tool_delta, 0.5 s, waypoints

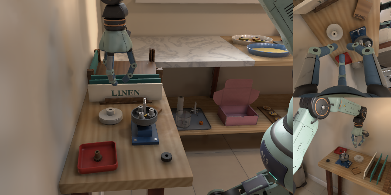R -84 294 677, 1 100 0, 69 -1 -72, 28, tips 0 -22 147, 19 11 147, -19 11 146. Base. Camera 456, 1 47 88, 100 -1 0

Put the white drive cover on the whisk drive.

R488465563501500485500t500499500i501500500m500500500 B500500500
